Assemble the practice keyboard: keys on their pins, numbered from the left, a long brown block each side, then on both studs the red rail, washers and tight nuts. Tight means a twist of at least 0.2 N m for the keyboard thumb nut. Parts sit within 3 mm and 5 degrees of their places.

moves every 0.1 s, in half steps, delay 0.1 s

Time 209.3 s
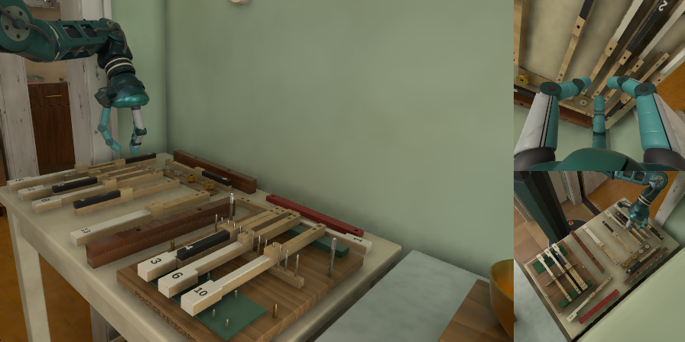C519 R431564468500600500426500567029t500477652i520511652m480512652e396501417

R500526500e500526500
R500540500e500538500
R500542500e500542500
R500532500e500536500
R500518500e500522500
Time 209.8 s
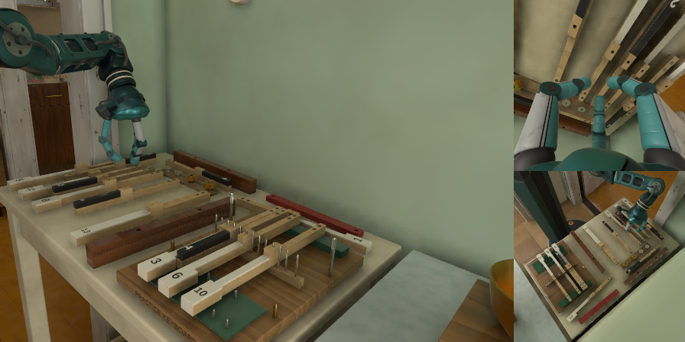C519 R431573468500600500426500567029t500477652i520511652m480512652e396510417

hold
hold
R501516498
R503534499
R503540499500502500500
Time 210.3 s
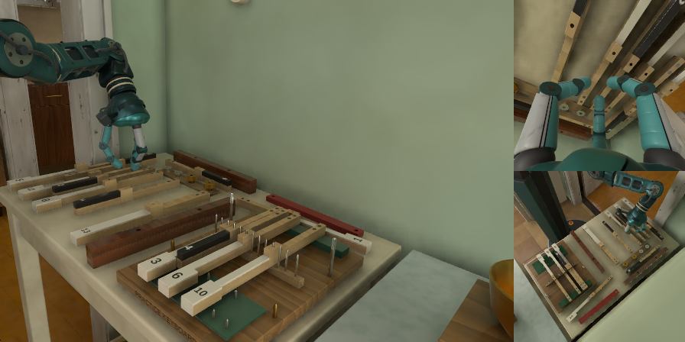C519 R431577467500600500425500567029t500477652i520511652m480512652e397511418

R503536499
R501528498
R501518498
R504508497
R505502496
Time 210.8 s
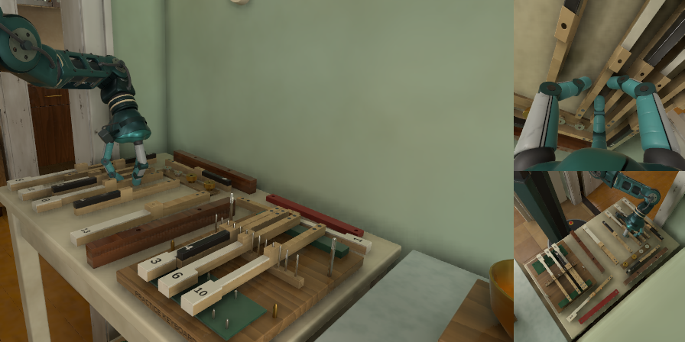C519 R431584467500600500426500567029t500477652i520511652m480512652e397509419

R506500494
R506500494
hold
hold
R500498500500504500500
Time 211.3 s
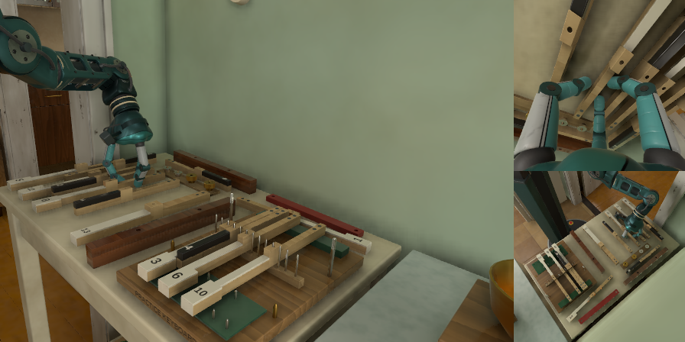C519 R433584466500600500426500567029t500477652i520511652m480512652e398510418

R499496502500506500500
hold
R499500502500502500500
hold
hold
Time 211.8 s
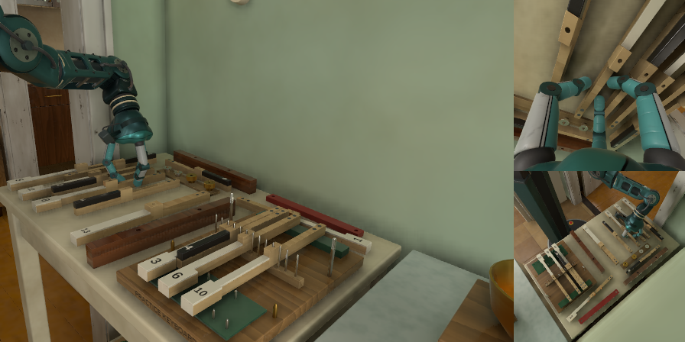C519 R433584466500600500428500570029t500477652i520511652m480512652e398509419

hold
R501502498
R502504497502502501500
R502504497
hold
hold
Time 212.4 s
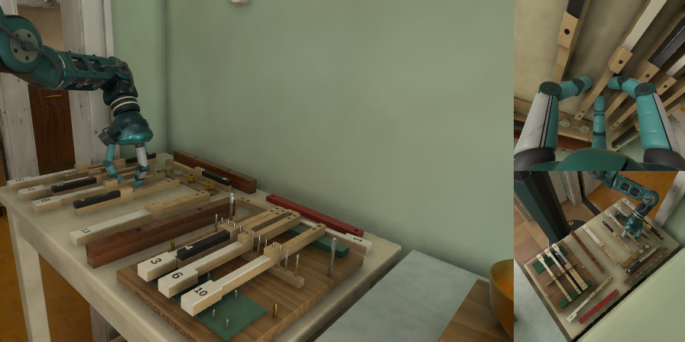C519 R433585466500600501429500570029t500477652i520511652m480512652e398510418

Rt500506501
hold
Rt500506501
Rt500507500
Rt500508499
Rt500509499
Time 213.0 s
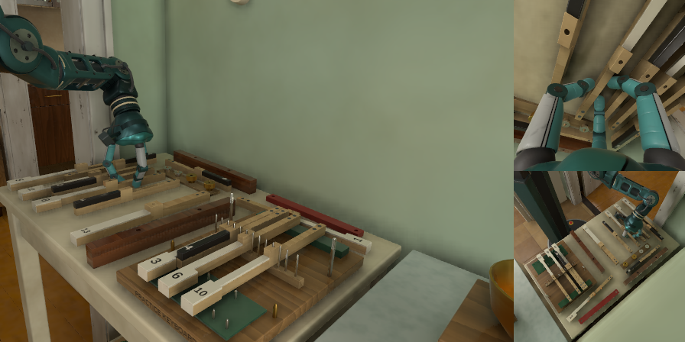C519 R433585466500600500429500570024t500484653i520511652m480512652e398510418

Rt500509498
Rt500510497m501500500
Rt500512495
Rt500514493m502499499
Rt500516491i498500499
hold
R500498500
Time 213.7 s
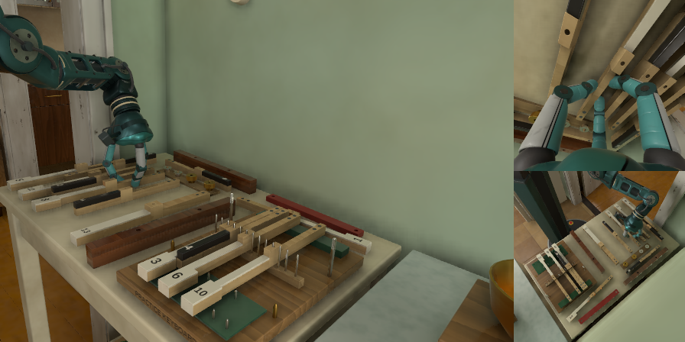C519 R433585466500600500429500570023t500489653i521512652m479512653e398510418

R500490500
R500480500
R501468498
R501460498
R500460500
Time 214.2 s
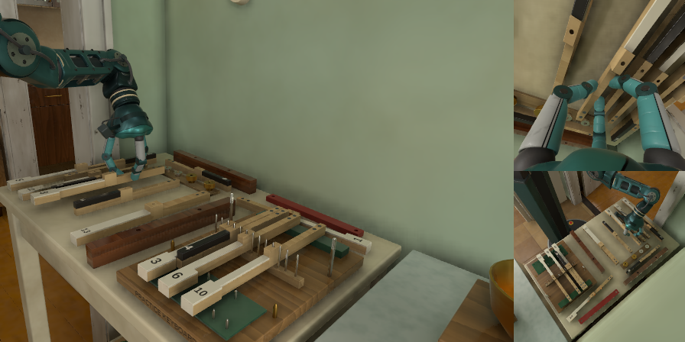C519 R433578466500600501429499570023t500489653i521512652m479512653e398512416

R500466500
R500480500
R500494500
hold
hold
R507476495496494503500
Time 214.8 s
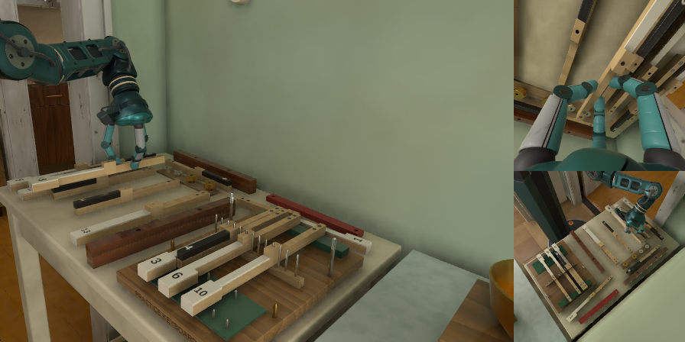C519 R433574466500600500429500570023t500489653i521512652m479512653e398512416

R518452487493488505500
R542446470493484505500
R562452454493484505500
R578462438493490505500
R585468428493496505500
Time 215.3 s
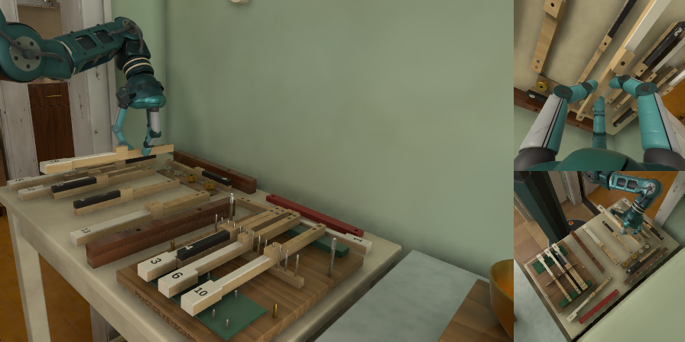C519 R446561456496600494421500561023t500489653i521512652m479512653e404513412

R588474423494502503500
R588478423497508501500
R588480423500510500500
R587482422501510498500
R587484420501510498500
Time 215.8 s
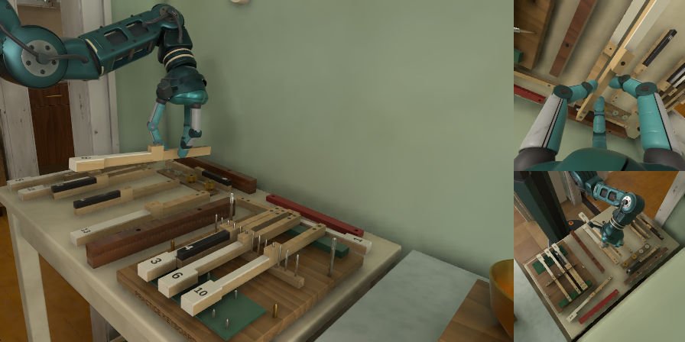C519 R470555435493599493425500566023t500489653i521512652m479512653e417513404

R586486419501510498500
R586486419502508497500
R586488419503506495500
R587488418504504493500
R585492417504502493500
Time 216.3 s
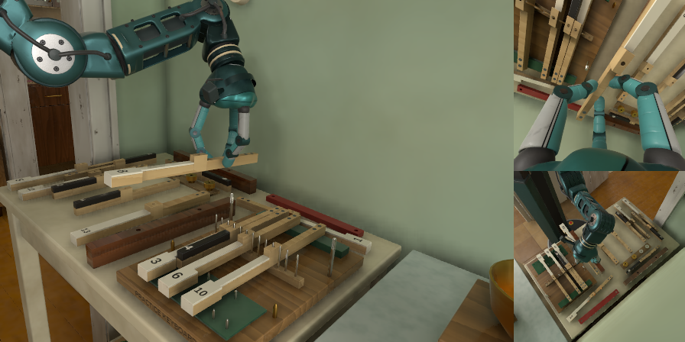C519 R491552415495600495429500571023t500489653i521512652m479512653e427510396

R583500420505500491500
R579508423505498491500
R567522432507494492500
R552536447506492494500
R528548470505492496500
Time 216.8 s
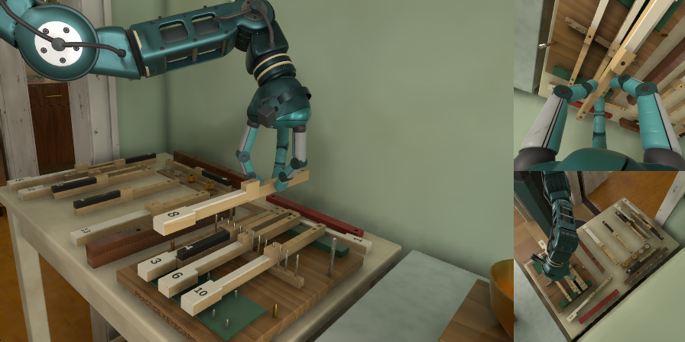C519 R514556393501600501427500569023t500489653i521512652m479512653e438506383

R510550490
R500534500
R499512502
hold
hold
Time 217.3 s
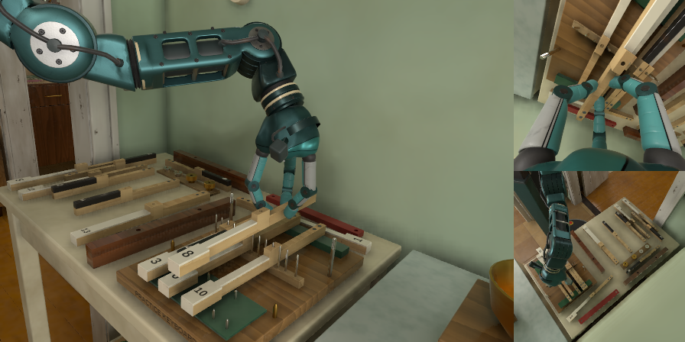C519 R515563392502600502426500567023t500489653i521512652m479512653e438506381

hold
R499504502
R499510502503500499500
R500510500
R500510500
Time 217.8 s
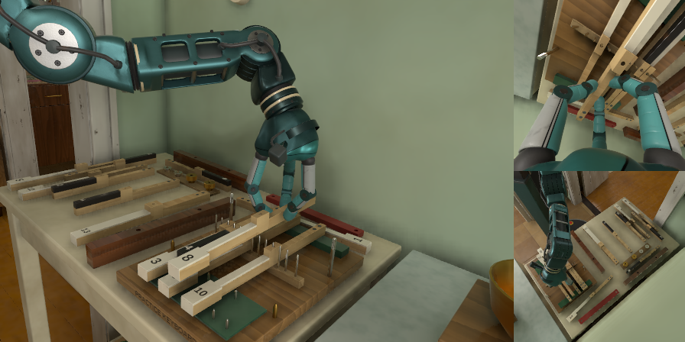C519 R515565392503600503426500567023t500489653i521512652m479512653e438507381

R502512501
R502514501
R500518500
R500520500
R500520500
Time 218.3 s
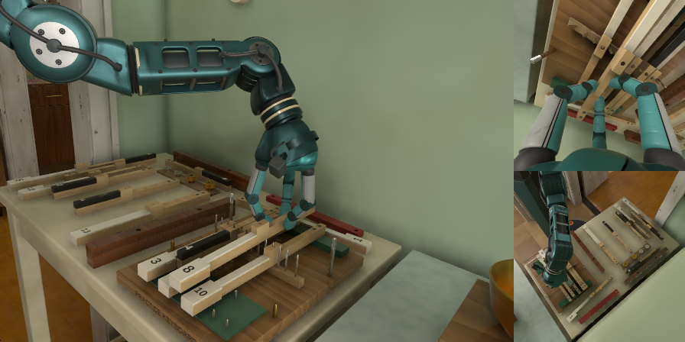C519 R515570392503600503426500567023t500489653i521512652m479512653e439506381

R500516500
R500508500
R500502500
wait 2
Rt500495499i505503500m495503500
Ri504502499m496502499
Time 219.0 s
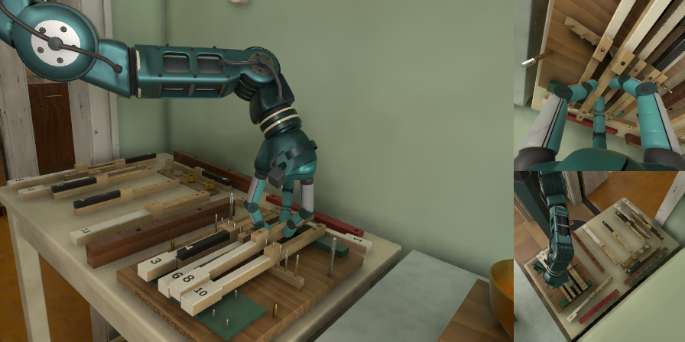C519 R516572392503600503426500567023t500489653i521512652m479512653e439506381

Rt500495499i504502499m496502499
Rt500494499i505503499m495503499
Rt500498500i503502500m497502500
Rt500500501i502501501m498501501
Rt500502501i500500501m500500501
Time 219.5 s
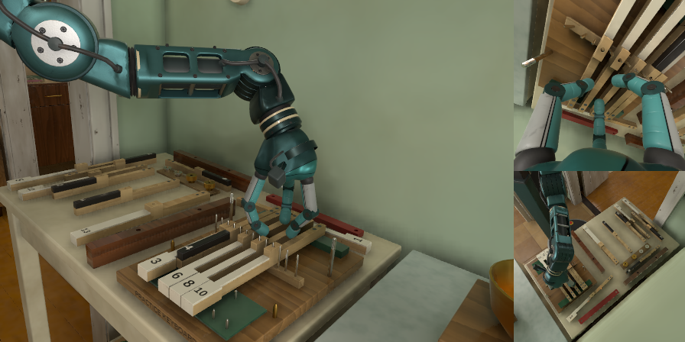C519 R516572392503600503426500567038t500481652i527516651m473516652e439506381

hold
Rt500502500
Rt500501500
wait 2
R499472502t500492500i493496500m507496500
R494446506499502502500
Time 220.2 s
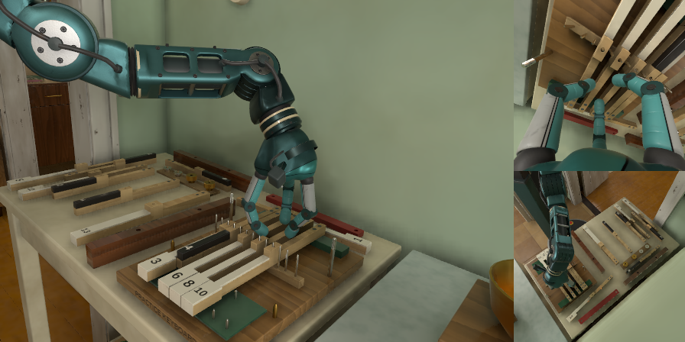C519 R516570392503600503426500567035t500483653i526515652m474515653e439506381

R475436525495506504500
R453442547491512509500
R434458566490512510500
R421474580490508510500
R414488585491504511500
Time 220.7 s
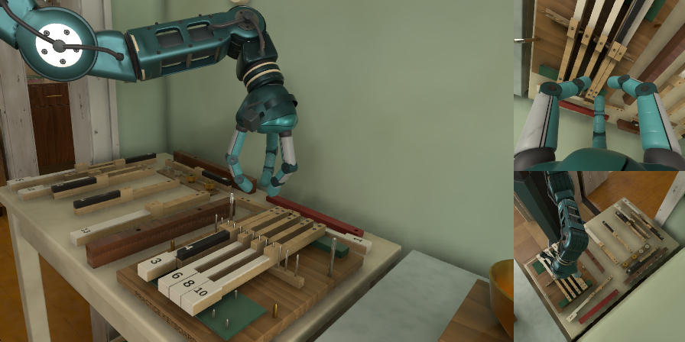C519 R502557406497600497432500573031t500476653i520512652m479512652e434507390

R414496585491500511500
R412502584492496510500
R412504584493494508500
R413504582494494506500
R413506582494492506500
